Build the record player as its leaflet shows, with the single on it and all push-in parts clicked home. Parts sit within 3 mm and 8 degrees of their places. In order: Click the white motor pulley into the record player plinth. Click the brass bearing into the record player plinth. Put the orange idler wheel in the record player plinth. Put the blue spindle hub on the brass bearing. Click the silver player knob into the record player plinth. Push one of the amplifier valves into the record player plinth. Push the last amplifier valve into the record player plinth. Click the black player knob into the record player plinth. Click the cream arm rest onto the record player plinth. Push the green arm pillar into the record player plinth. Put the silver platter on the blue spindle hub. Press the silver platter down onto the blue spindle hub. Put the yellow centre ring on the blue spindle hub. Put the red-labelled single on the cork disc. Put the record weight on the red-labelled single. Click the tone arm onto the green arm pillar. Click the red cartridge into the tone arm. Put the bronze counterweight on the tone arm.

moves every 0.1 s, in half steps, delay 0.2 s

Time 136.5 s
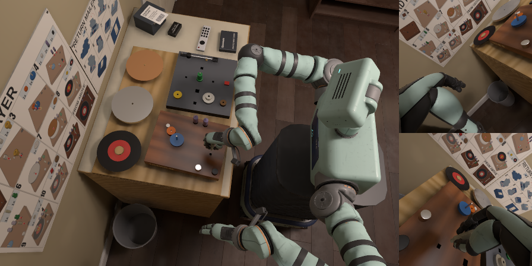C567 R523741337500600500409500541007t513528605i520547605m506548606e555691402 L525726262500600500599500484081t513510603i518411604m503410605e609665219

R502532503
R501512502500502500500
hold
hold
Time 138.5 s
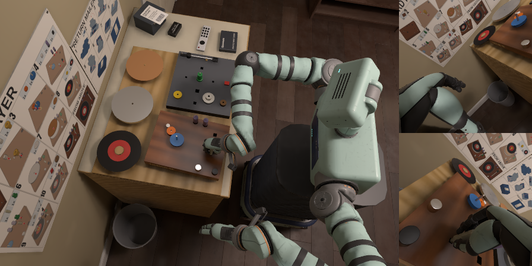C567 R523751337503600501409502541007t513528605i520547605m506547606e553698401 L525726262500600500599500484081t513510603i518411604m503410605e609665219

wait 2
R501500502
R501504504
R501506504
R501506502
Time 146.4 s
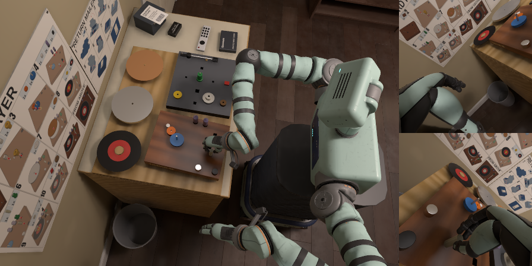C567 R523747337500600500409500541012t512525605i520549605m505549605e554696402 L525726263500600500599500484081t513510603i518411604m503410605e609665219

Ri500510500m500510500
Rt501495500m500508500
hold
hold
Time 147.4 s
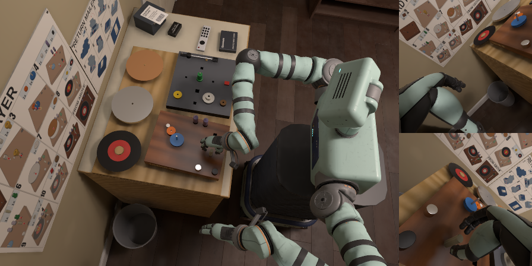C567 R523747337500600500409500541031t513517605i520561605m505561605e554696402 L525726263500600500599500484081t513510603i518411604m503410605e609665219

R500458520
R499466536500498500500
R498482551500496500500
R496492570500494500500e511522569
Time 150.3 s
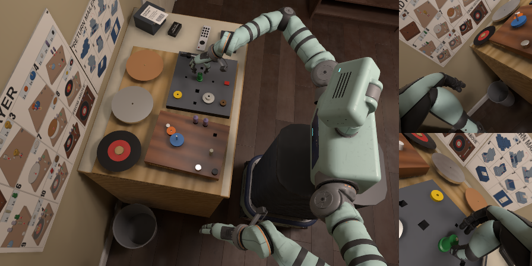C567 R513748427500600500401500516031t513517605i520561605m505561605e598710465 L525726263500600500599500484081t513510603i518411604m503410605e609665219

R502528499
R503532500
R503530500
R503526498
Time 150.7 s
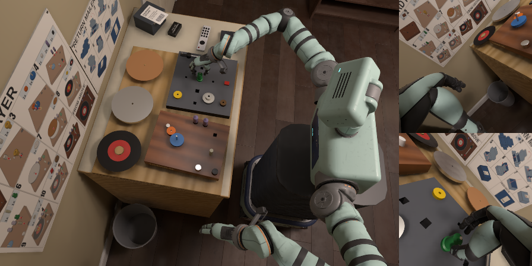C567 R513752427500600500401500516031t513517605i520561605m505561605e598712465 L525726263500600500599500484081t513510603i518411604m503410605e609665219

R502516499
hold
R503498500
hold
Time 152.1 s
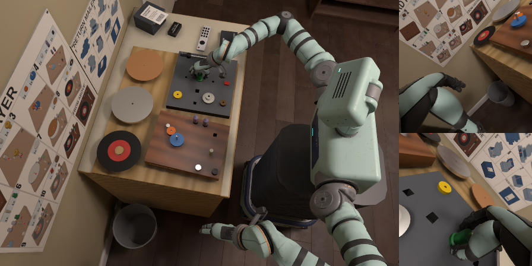C567 R513758427500600500401500516031t513517605i520561605m505561605e598715465 L525726263500600500599500484081t513510603i518411604m503410605e609665219

Ri500495500
Rt500505500i500495500m500495500
Rt500505500i500495500m500495500
Rt500502500i500495500m500495500
Rt500499500i500494500m500500499
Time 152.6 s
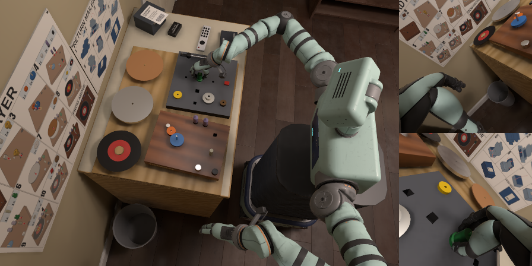C567 R513758427500600500401500516020t513523605i520556605m505556605e598715465 L525726263500600500599500484081t513510603i518411604m503410605e609665219

Rt500504499i500499499m500499499
Rt500509498i499498499m500497499
Ri499500499
R503494500t500507498
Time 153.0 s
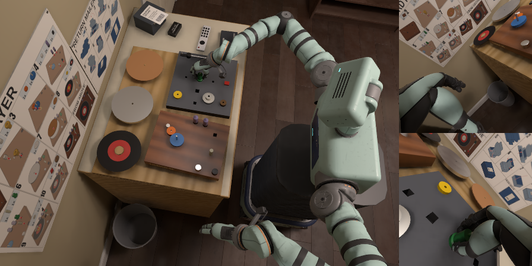C567 R513758427500600500401500516017t513522605i521551606m505554605e598715465 L525726263500600500599500484081t513510603i518411604m503410605e609665219

R503482500i500498500
R502468499
R502456499i500497499
R503444500
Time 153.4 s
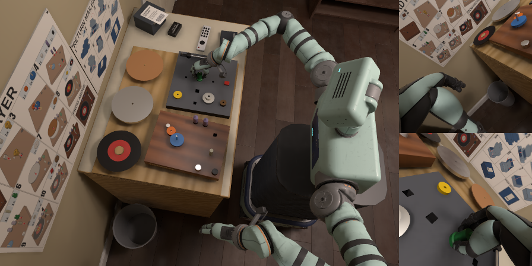C567 R513757427500600500401500516016t513525605i520553605m505554606e598714465 L525726263500600500599500484081t513510603i518411604m503410605e609665219

R502430499t501506499i499497499m500496498
R502420496
R505426489
R507440475
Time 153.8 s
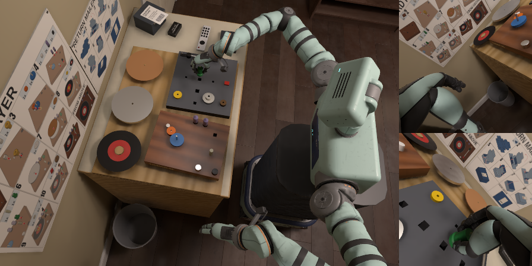C567 R513745427500600500401500516016t513525604i520553605m505554606e598709465 L525726263500600500599500484081t513510603i518411604m503410605e609665219

R511462457
R515480442
R518490423t500507498
R520494406t500508498m500496499
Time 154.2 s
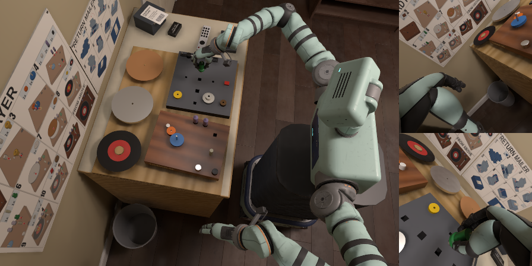C567 R514733421500600500401500516016t513524605i520553605m505554605e595703463 L525726263500600500599500484081t513510603i518411604m503410605e609665219

R523498399
R525498395
R525496395
R523496396
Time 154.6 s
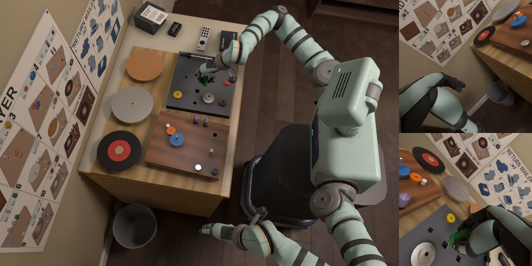C567 R518732402500600500401500516016t513525605i520553605m506554605e585702458 L525726263500600500599500484081t513510603i518411604m503410605e609665219

R523498396
R524498398e441486429
R523496409
R520500423
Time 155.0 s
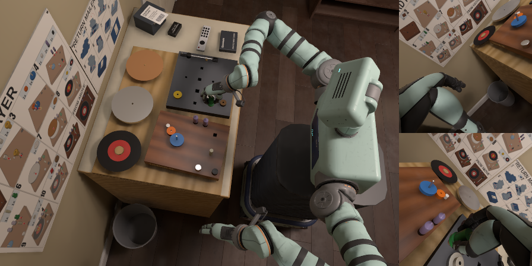C567 R523732379500600501401500516016t513525605i520553605m506554605e572697445 L525726263500600500599500484081t513510603i518411604m503410605e609665219

R515514439497500500500
R511530455
R508546474
R506558491
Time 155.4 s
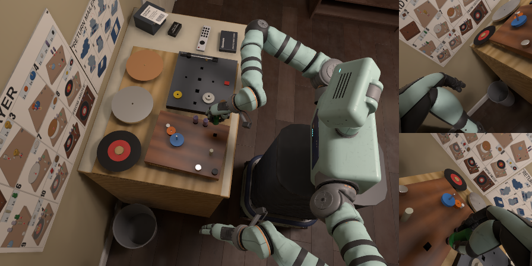C567 R527734361500600500401500516016t513525605i520553605m506554605e563694431 L525726262500600500599500484081t513510603i518411604m503410605e609665219

R504554499e494550499
R504542502t501507498m499495498e497544500
R504522502
hold
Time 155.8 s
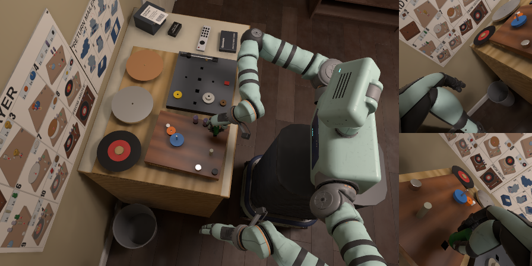C567 R528746357500600500401500516016t513525605i520553605m506554605e560702428 L525726263500600500599500484081t513510603i518411604m503410605e609665219

hold
R501496502
hold
R501502502
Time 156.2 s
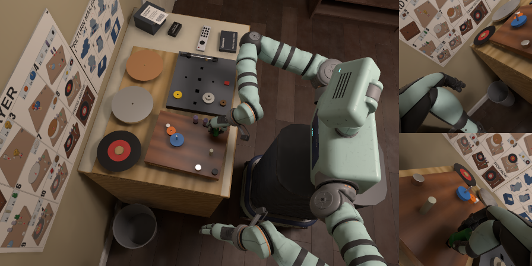C567 R528749357500600500401500516016t514525604i520553605m505554605e560705428 L525726262500600500599500484081t513510603i518411604m503410605e609665219

R501506502
R501506502
R501504502
R501502502
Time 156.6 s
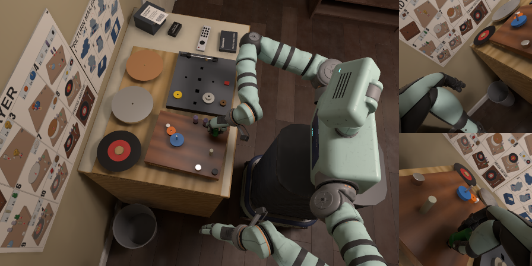C567 R528750357500600500401500516016t514525604i520553605m505554605e560705428 L525726263500600500599500484081t513510603i518411604m503410605e609665219

hold
hold
Rt499507499
hold
hold
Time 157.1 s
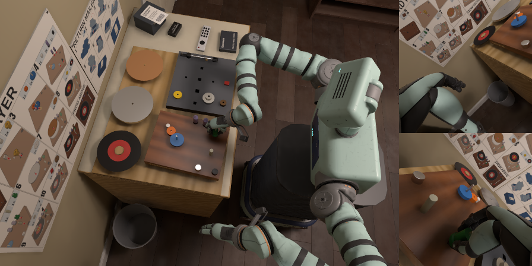C567 R527751357500600500401500516016t514525604i520553605m505554605e560706428 L525726263500600500599500484081t513510603i518411604m503410605e609665219

hold
R502496503
hold
R504498502
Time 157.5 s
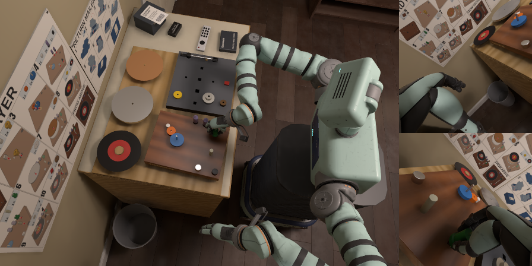C567 R527751357500600500401500516016t513524605i520552605m505553605e560706428 L525726263500600500599500484081t513510603i518411604m503410605e609665219

hold
hold
R501506502t500511497i499495499m500493497
R501516502t501514495i499494498m500492496
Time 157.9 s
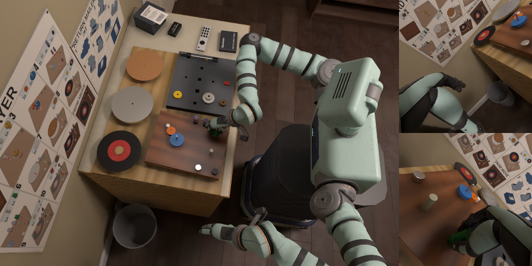C567 R528751357500600500401500516016t513524605i520552605m505553605e560706429 L525726263500600500599500484081t513510603i518411604m503410605e609665219

R501518502
R501514502t501515496i499494498m500492497
R502516503t500515496
R502522503
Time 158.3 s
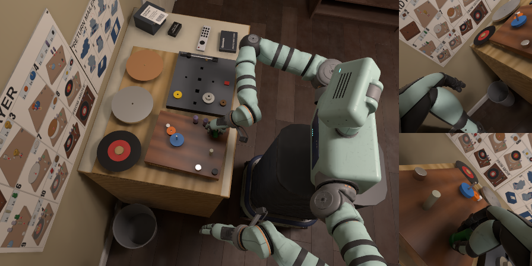C567 R528754357500600500401500516014t513524605i520551605m505552604e560708428 L525726262500600500599500484081t513510603i518411604m503410605e609665219

R502526503t501516495i499494498m500494499
R502530503
hold
Rt500511498i500498500m501498502
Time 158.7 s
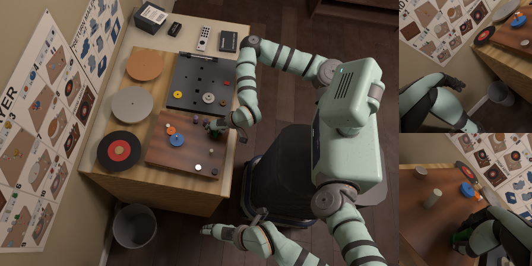C567 R527755357499600500401499516014t513524605i520550605m505551603e560710428 L526726262500600500599500484081t513510603i518411604m503410605e608665218

hold
R504524502
R504510502
R504496502
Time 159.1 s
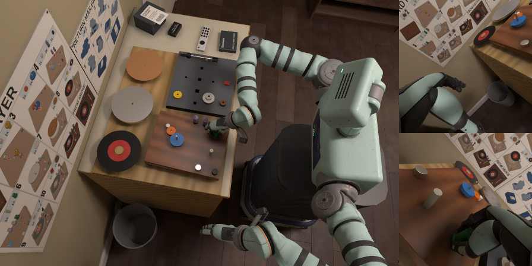C567 R527755357498600500401499516015t514523605i520550605m505551602e561710429 L526726262500600500599500484081t513510603i518411604m503410605e608665218

R504496502
R504496502
Rt500513497m500497500
R504498502
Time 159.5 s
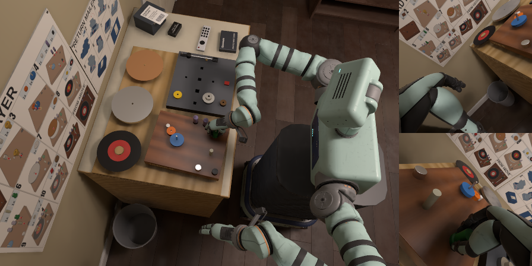C567 R527755357500600500401500516015t514523605i520550605m505551604e560709429 L525726263500600500599500484081t513510603i518411604m503410605e608665219

Rt500514496i499495498m499495499
R504494502t499513496
R504490502t499511497i499497499m500496499
Rt499509497m500496499
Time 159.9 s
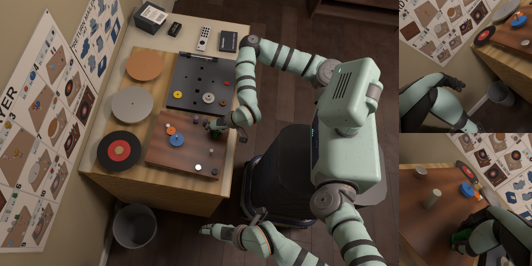C567 R528755357500600500401500516015t514524605i520551605m505552604e560709429 L525726262500600500599500484081t513510603i518411604m503410605e609665219

Rt499508498i499498499
R501492502
Rt499507498m500496498
Rt499505499m500497499
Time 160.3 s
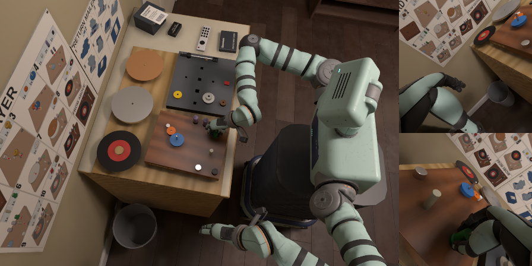C567 R528754357500600500401500516016t514524605i520552605m505552605e560708429 L525726263500600500599500484081t513510603i518411604m503410605e609665219

Rt500502500i500499500m500499500
Rt501500500i500501500m500501500
Rt500499500i500502500m500502500
Rt500499500i500503500m500502500
Rt500498499i500503500m500503500
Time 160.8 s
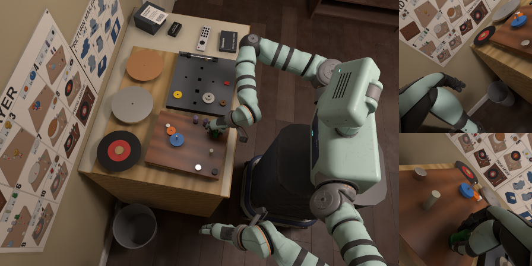C567 R528754357500600500401500516018t514522606i520552605m505553605e560708429 L525726263500600500599500484081t513510603i518411604m503410605e609665219

Rt500495499i500506500m500506500
Rt499495499i500507500m500506500
Rt499497500
Rt499499500
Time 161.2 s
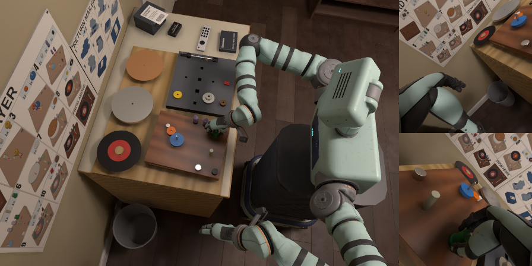C567 R527753357500600500401500516026t514519605i520557605m505558605e560708429 L525726263500600500599500484081t513510603i518411604m503410605e609665219

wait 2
R504496502
R504482502
R501464502
R501444502
